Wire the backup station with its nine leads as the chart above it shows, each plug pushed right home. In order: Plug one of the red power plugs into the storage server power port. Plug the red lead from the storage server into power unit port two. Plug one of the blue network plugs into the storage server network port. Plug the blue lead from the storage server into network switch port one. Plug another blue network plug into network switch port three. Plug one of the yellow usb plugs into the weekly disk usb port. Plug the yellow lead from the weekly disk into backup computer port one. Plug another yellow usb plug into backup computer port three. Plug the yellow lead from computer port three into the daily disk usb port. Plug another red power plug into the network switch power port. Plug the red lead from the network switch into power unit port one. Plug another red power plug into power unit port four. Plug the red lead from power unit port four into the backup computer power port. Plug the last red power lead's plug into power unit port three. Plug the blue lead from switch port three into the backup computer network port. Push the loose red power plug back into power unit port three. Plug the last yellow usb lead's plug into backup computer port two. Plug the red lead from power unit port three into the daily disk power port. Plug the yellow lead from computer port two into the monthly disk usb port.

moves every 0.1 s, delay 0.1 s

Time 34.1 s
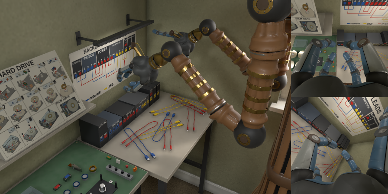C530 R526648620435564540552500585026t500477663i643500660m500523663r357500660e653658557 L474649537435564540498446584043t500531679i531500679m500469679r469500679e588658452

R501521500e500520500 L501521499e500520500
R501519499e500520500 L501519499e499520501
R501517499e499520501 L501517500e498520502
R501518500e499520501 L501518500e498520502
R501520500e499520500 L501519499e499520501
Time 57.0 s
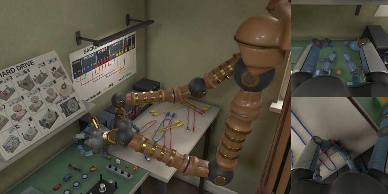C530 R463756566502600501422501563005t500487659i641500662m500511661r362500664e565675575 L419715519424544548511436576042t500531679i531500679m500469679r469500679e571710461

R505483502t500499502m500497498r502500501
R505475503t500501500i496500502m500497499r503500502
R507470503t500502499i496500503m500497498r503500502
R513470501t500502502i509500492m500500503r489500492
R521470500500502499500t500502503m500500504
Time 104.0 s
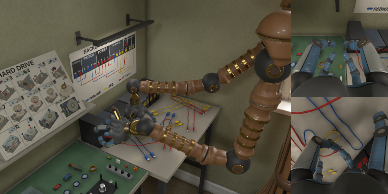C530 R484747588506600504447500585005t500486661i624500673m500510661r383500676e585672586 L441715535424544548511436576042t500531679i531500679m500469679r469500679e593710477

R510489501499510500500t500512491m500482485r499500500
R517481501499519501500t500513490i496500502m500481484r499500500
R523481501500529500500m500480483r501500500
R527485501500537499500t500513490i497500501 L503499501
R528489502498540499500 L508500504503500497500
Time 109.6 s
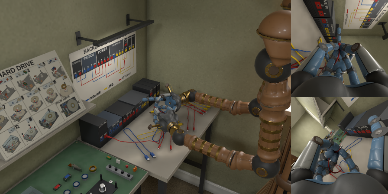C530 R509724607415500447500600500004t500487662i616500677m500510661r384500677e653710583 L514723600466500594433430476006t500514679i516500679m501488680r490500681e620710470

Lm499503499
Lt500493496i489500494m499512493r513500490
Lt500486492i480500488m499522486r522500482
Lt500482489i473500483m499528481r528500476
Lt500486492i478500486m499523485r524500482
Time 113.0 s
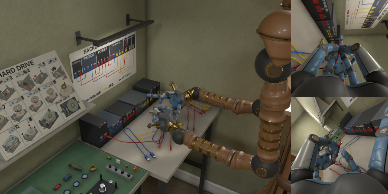C530 R519721614414506449504600506024t500478663i644500659m500522663r351500655e660711583 L512724600463506593441421482000t500511677i513500678m500492678r493500679e619710470

R522471521519506488500i502500498r501500501 L486503498481494519500t500489494i481500489m500519488r520500487
R518466519524508486500r503500504 L484503498480493521500t500487492i478500486m500523485r524500484e501500509
R514467518526508486500 L484503498480493520500t500485490i475500484m500525482r526500481e504500514
R513472518526508486500r503500503 L484504498480493520500m500526482r527500481e503500514
R511476517526508486500 L485504499481493519500
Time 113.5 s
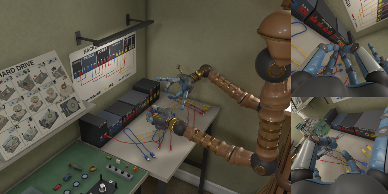C530 R529707626415546474531584545024t500478663i644500659m500522663r354500658e664711582 L503727600447522582477403511000t500511677i514499678m500492678r494500679e620710475

R509483514522506488500 L486504499482494518500t500485490
R508489511519505489500 L488504498483494518500
R507493509516504491500i503500497 L488506498484494517500
R505496505511503494500 L488508500485494515500
R503498503507502496500 L488510501486495513500
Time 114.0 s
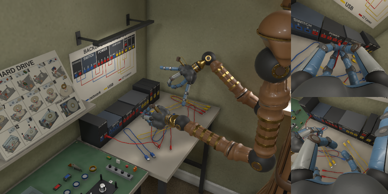C530 R534702633424565501550558565024t500478663i644500660m500522663r355500659e660711582 L494731599430526567506409541000t500511677i514499678m500492678r494501679e619710480

R502499502505501497500 L489510500487496513500
L491509500490496510500
L493508501493497507500
L494508501494498506500
L495509501495498506500
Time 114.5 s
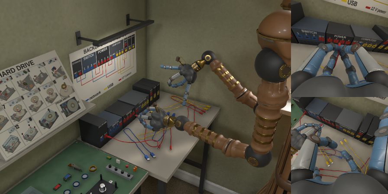C530 R534702634426567504552554567024t500478663i644500660m500522663r355500659e659711582 L488736600422524558518420558000t500511677i513499678m500492678r494501679e617710487

L494509500495498506500
L494509501494498505500
L493510502495498505500t500486492i477501486m500523485r524499484
L492511503495499505500t500485491i475501484m501525483r526499481
L492509503496499504500
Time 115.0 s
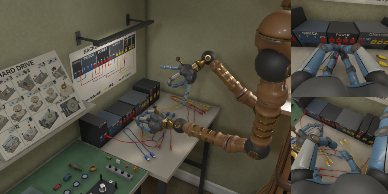C530 R534702634426567504552554567024t500478663i644500660m500522663r355500659e659711582 L484742602418522553524429566000t500511678i513499678m499492678r493501679e620707499

L494506502498499503500t500484490m501525482
L497504502
R501499499501500500500 Lt500486491i477501485m501523484r524499483
Lt500490494i482501490m500518489r519499488
R500499498 L501499498
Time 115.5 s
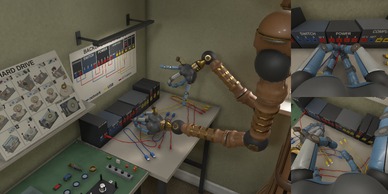C530 R534702635426567505552553567024t500478663i644500660m500522663r355500659e659711582 L482744603417520552526431568000t500511678i514499678m499492678r494501679e622705506

Li482501489r519499487
Lm501518488
hold
L501499498
hold
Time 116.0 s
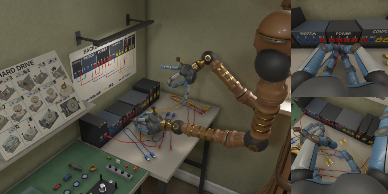C530 R534702634426567505552553567024t500478663i644500660m500522663r355500659e659711582 L482744603417521552525431568000t500511678i514499678m499492678r493501679e622705505

hold
hold
hold
L498499501500498500500
L496498503501497501500
L496497504501497501500t500488493i481501488m501520487r521499486
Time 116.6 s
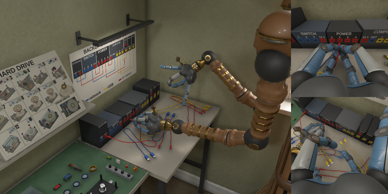C530 R534702634426567505552553567024t500478663i644500660m500522663r355500659e659711582 L481744603416520550524431568000t500511678i514499678m499492678r493501679e623703511

L497497503t500489493i482501489m501518488r520499487
L498498501500498500500
L499499499500499500500
L501499499
hold
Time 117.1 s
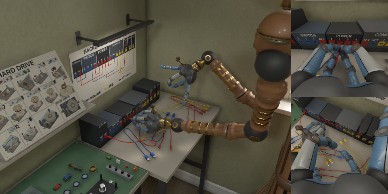C530 R534702634426567505552553567024t500478663i644500660m500522663r355500659e659711582 L479744605415520548523431569000t500511678i514499678m499492678r493501679e624701517

hold
hold
L500499500
L499499501
L498499502500500501500
L497499502
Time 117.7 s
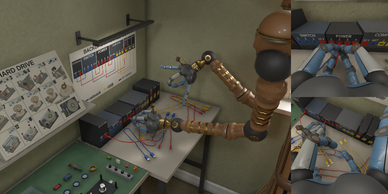C530 R534702634426567505552553567024t500478663i644500660m500522663r355500659e659711582 L479744606415519548523431569000t500511678i514499678m499492678r493501679e624700519

L497500501
L497500502t500488493i481501488m501519487r521499486
L496500502t500486492i478501486m501522485r523499484e493500503
L495500502t500485490i476501484m501524483r526499482e492500502
L494500503t500484490i475501484m501525482r527499481e491500503
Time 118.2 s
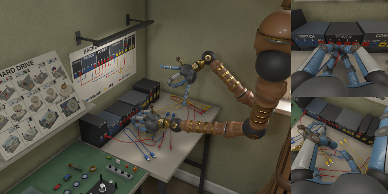C530 R534702634426567505552553567024t500478663i644500660m500522663r355500659e659711582 L478744606414519548523431569000t500511677i513499678m499492678r493501679e623699521

L493499504e491500503
L492499504e490500504
L491499505e490499504
Le491500503
L500499499
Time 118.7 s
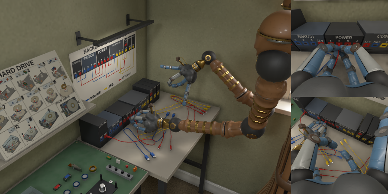C530 R534702634426567505552553567024t500478663i644500660m500522663r355500659e659711582 L477744607414519548523431569000t500510677i513498677m499491678r493501679e622699521

L500499500
hold
hold
hold
hold
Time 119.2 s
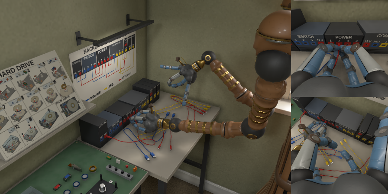C530 R534702634426567505552553567024t500478663i644500660m500522663r355500659e659711582 L477744607414519548523431569000t500510677i513498678m499492678r493501679e622699521

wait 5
L500499499
hold
hold
hold
L501499499
hold
hold
hold
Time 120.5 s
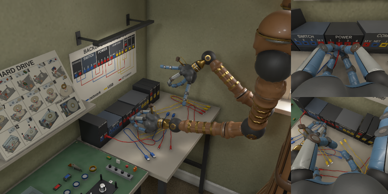C530 R534702634426567505552553567024t500478663i644500660m500522663r355500659e659711582 L477744607414519548524431569000t500510677i513498678m499492678r493501679e622700521

Lt500486491m501525483r526498482
Lt500492494i484502490m501516489r516498488
Lt500503499i498502497m501499497r498499496
Lt500510502i507502501m501488501r485499501
Lt500510502i508502501m502487501r485499500
Lt500509502i508502502m501486502r486499502
L500499498t500503500i504501501m501490501r495500501
Lm500493501
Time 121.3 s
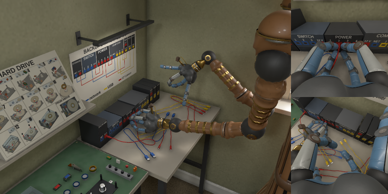C530 R534702634426567505552553567024t500478663i644500660m500522663r355500659e659711582 L477744607414519548524431569023t500522679i521500679m500479678r479500678e622700520

Lt500499500i499500500
Lm500499501r501500500
hold
L502497498m500502501
L505494497
L510490494m499503500
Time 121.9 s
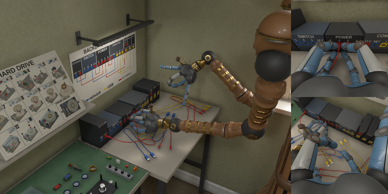C530 R534702635426567505552553567024t500478663i644500660m500522663r355500659e659711582 L477744606414519548523431569026t500521679i521500679m501475680r479500679e623700519

L513486490t500504500i504500500m499499499r496500500
L515480486t500509500i510500500m500493499r491500500
R500499497m500501500 L514475482t500510500i510500500m500492499r490500500e515505478
R498499491499500498500 L505474474500500498500e507508472
R496499482498501496500 L494476466499500497500
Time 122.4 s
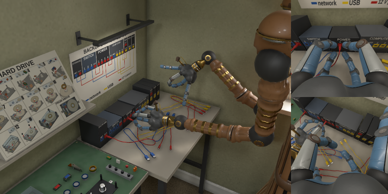C530 R534702634426567504552553567025t500478663i644500660m500522663r355500659e659711582 L484734599415519549523431569039t500530679i529500679m500471679r471500679e630704506

R492499471498502493500 L480479459498500496500e481514462
R489499461497502491500 L471481454497500495500e473513464
R486500452495502489500 L465482450497501495500e468511465
R485502445494502487500 L463482448497501495500
R485508444495502487500 L462481447497501495500
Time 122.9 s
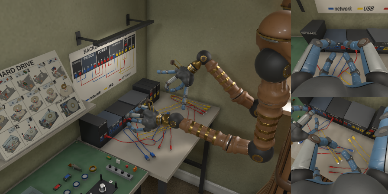C530 R528703614438578501562549561025t500478663i644500660m500523663r355500659e648709579 L471723575417529548518433572043t500531679i531500679m500469679r469500679e617710487

R486515446495502487500 L463482447497501494500
R487522449495503487500 L463485447497501494500
R487528451496503488500 L463488448497501494500
R487531452496502489500 L467491454498501495500
R488532453496502489500 L473495461498501496500
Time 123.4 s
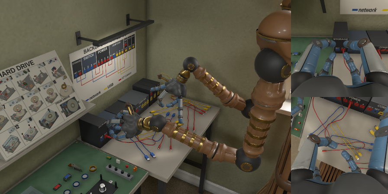C530 R521715584458591497576537553025t500478663i644500660m500523663r355500659e637706574 L450716546422540548513435575043t500531679i531500679m500469679r469500679e599711478

R488533454496502489500 L481497472498501497500
R488533455496503489500 L488497482
R490529460496503490500 L496499492499500499500
R492524466497502492500 L500499498
R495516476498501495500
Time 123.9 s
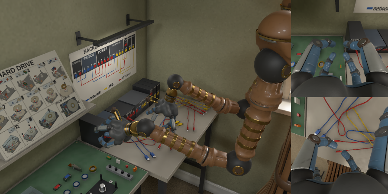C530 R514734559479597492585523547025t500478663i644500660m500523663r355500659e626702567 L442716535424545548511436576043t500531679i531500679m500469679r469500679e592710474

R497509486498500498500
R499504494499500499500
hold
hold
hold
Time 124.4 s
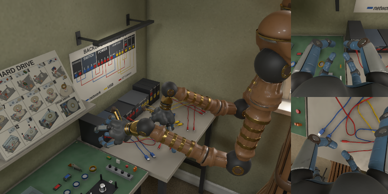C530 R513738554483598491587519546025t500478663i644500660m500523663r355500659e624701566 L442715535424545548511436576043t500531679i531500679m500469679r469500679e592710474

hold
hold
R502499501 L502499501
hold
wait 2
B500504500
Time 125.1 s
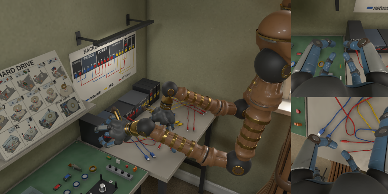C530 R513738554483598491587520546025t500478663i644500660m500523663r355500659e624701566 L442715535424545548511436576043t500531679i531500679m500469679r469500679e593710474

B500514500
L501499499 B500527500
R499499497500500500500 B500538500
B501543500
B501541500
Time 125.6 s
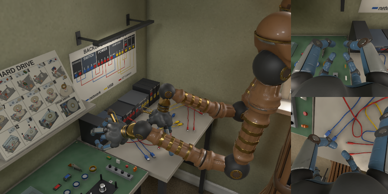C530 R506737543482598490587520546025t500478663i644500660m500523663r355500659e616701553 L435715525424545548511437577043t500531679i531500679m500469679r469500679e584710461

B500532500
B500519500
R505498505
hold
hold
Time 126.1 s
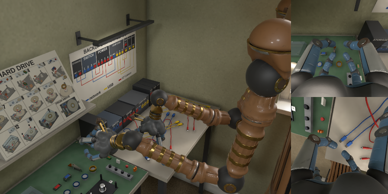C530 R499737533483598491587520546025t500478663i644500660m500523663r355500659e611702545 L429715514424545548511436576043t500531679i531500679m500469679r469500679e579710453

hold
hold
hold
hold
hold
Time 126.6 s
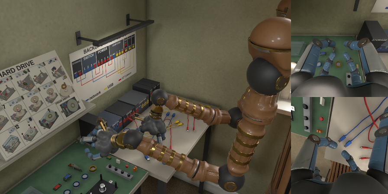C530 R499738532483598491587520546025t500478663i644500660m500523663r355500659e611701545 L428716514424545548511436576043t500531679i531500679m500469679r469500679e579710453

hold
hold
R500504500501500499500
R499510500503501497500
R498517501506501495500
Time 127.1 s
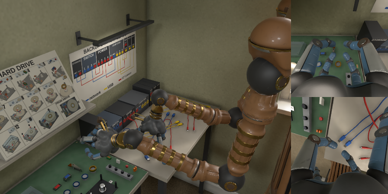C530 R499739533484598492587518546025t500478663i644500660m500523663r355500659e610701545 L429715514424545548511436576043t500531679i531500679m500469679r469500679e579710453

R497524501507501494500
R497528501507501493500
R498529501507501494500
R499524501505501497500
R500518501503501499500
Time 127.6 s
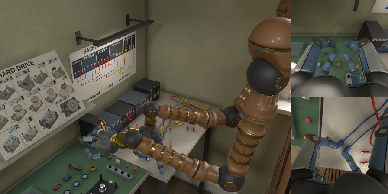C530 R497754534496600504589501545025t500478663i644500660m500523663r355500659e603697543 L428715514424545548511436576043t500531679i531500679m500469679r469500679e579710453

R501512501
R502511501500500500500t500503500i502500498m500502505
Rt500505500m499497506
R501510500t500505500m499496506
R501510500t500505500i503500497
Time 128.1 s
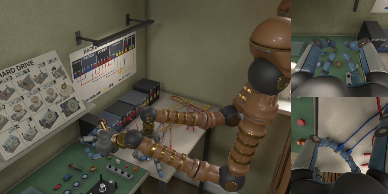C530 R498756534499600507590498544015t500481663i643500661m500516658r355499659e601696542 L429715514424545548511436576043t500531679i531500679m500469679r469500679e579710453

Rt500505500m500501505
Rt500502499m499505504
Rt500507495i502500498m499497499r501500501
Rt500512491i498500502m499489493r504500504
Rt500514489i494500505m499485490r509500507
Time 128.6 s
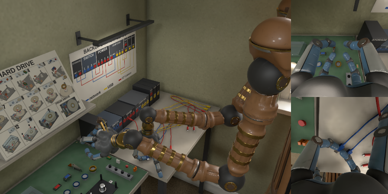C530 R497756534499600507589498545010t500485663i642500662m501514658r356500659e601696542 L429715514424545548511436576043t500531679i531500679m500469679r469500679e579710453

Rt500514489i492500506m499484490r510500508
Ri492500506r508501506
Ri493500505r508501506
Ri494500504
hold
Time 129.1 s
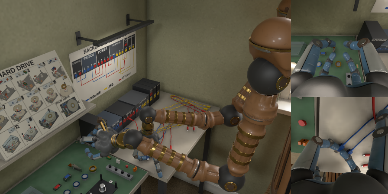C530 R497756534499600506589498545009t500485663i632500669m501514658r358499661e601696542 L429715514424545548511436576043t500531679i531500679m500469679r469500679e579710453

Ri496500502r508501506
Ri496500502
Ri496500502m499485490
R503506502t500513490i494500503
R503502502
R502494503i494500503m499485490
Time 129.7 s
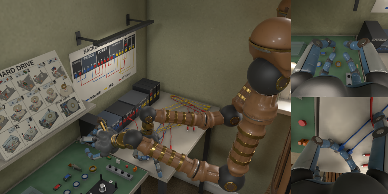C530 R497756534499600506590498545009t500485663i625500673m501514659r359499662e601696542 L429716514424545548511436576043t500531679i531500679m500469679r469500679e579710453

R502485503i493500503r508501506
R501476503500499502500i494500503m499485490r508500506
R501472503500498501500t500513490i495500502m500483488r508500505
R501474505500493500500t500514489m500481486r508500505
R500479506500487500500t500514488i498500501r508500505
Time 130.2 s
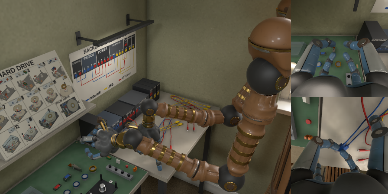C530 R497744536496600506587500549009t500486663i616500677m501515661r372500671e601696543 L429715514424545548511436576043t500531679i531500679m500469679r469500679e579710453

R501486508500478500500t500515488m499480485r508500505
R503491510500469500500r507500504
R504496512500462500500r504500502
R504498513501457500500
R504500514502456500500
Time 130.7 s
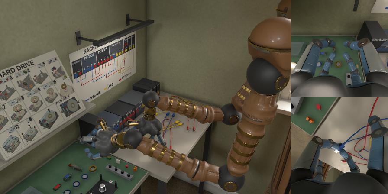C530 R498740541493600503541500591009t500486663i616500677m500515661r380500676e603698548 L429715514424545548511436576043t500531679i531500679m500469679r469500679e579710453

R504500513503456500500t500515487r502500500
R504500512505457500500
R504499512508458502500r503500501
R504499513511458505500
R504500512513459507500 L503499501
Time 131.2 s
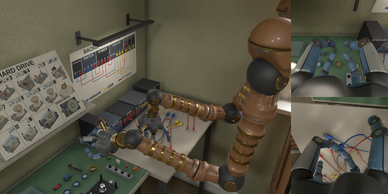C530 R499740549486599508459486590009t500486663i616500677m500515661r383500676e608701554 L428715514424545548511436576043t500531679i531500679m500469679r469500679e579710453

R504500512514460510500 L508499504503501498500
R505500513513461513500 L514500509507501494500
R505501513511462516500 L522501515511502490500
R504501513509464517500 L530502520515503488500
R503500512506467517500 L534504523517503486500
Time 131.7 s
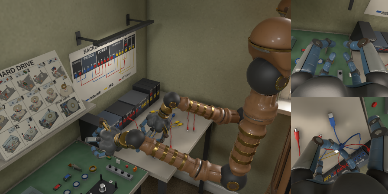C530 R499740555454588508418454534009t500486663i616500677m500515661r384500677e631709556 L438716521432546557503424564043t500531679i531500679m500469679r469500679e584711455

R503500512503470516500 L536505525519504484500
R503500512502471516500m500480483r501500500 L537504525519504484500
R502499513500473517500 L536504525519504485500
R501498514498474517500 L536505525519504485500
R501496515496476518500 L537505525519504484500
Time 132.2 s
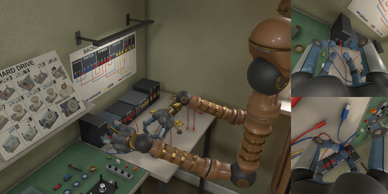C530 R499739561433571478430430487008t500487663i616500677m500515661r385500677e647711556 L459719535449539577480408534043t500531679i531500679m500469679r469500679e595711459

R501492517494480521500 L537505526519504484500
R500490519492484523500 L538505526520504484500e520498512
R500487523490489525500 L539506526520504483500e521497513
R499484526488494526500 L538506526520504483500e520496511
R498482528487497525500 L538506526520504484500
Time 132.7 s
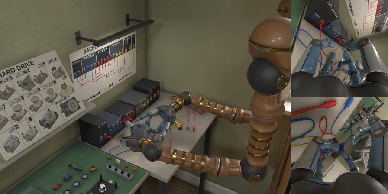C530 R498732571419532451471405485008t500487663i616500677m500515661r385500677e648711558 L480722550465521591452413501043t500531679i531500679m500469679r469500679e607709466

R496483530488499523500 L537506525519504485500
R496485530490500519500 L534506523518504486500
R497489524493500511500 L526504517513503489500
R498494516496500505500 L517502510508502493500
R499497506 L508500504504501497500
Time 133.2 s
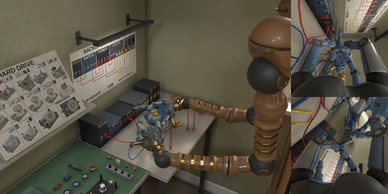C530 R496724585415501447499400500008t500487663i616500677m500515661r385500677e642710564 L496724562472501596432429481043t500531679i531500679m500469679r469500679e616707470

hold
R501499499 L501499499
hold
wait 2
R500499498 L500500499
hold
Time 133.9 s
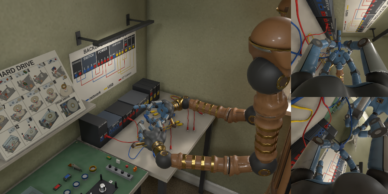C530 R496724585415500447500400501008t500487663i616500677m500515661r385500677e642710564 L497724562472501596432429481043t500531679i531500679m500469679r469500679e616707470

R500500498
Rt500514488m501480483
hold
Lr501500500
L501499501500501501500t500495500i495500500m500505500r505500500
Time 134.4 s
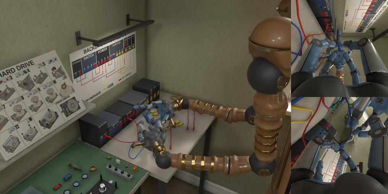C530 R496724585415500447500400501008t500487663i616500677m500514661r385500677e641710564 L497724562472501596432429481043t500531679i531500679m500469679r469500679e616707470

L502498504499502503500
L503498510497502504500t500495500i495500500r505500500
L504498517496502505500t500499500i499500500m500501500r501500500
Rt499515486m501483487 L504498521497502505500t500495498i492500497m500508497r508500497
Rt500513488m500494500 L503499523498502504500t500498500i498500500m500502500r503500500
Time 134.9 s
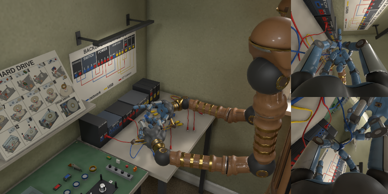C530 R496724585415500447499400501000t500491661i616500677m501500647r385500677e641710564 L498723568476503597436424487033t500526679i526500679m500473679r474500679e613708468

Rt500512490 L502500520498501502500t500496499i494500498m500505498r506500498e490502500
L502501516t500493497i489500495m500510495r511500495
Rt500503501i530500480m499511515r469500481 L501500509t500499499i498500499m500501499r502500499
Rt500503501m500510515 Lt500502501i504500502m500497502r496500502
hold
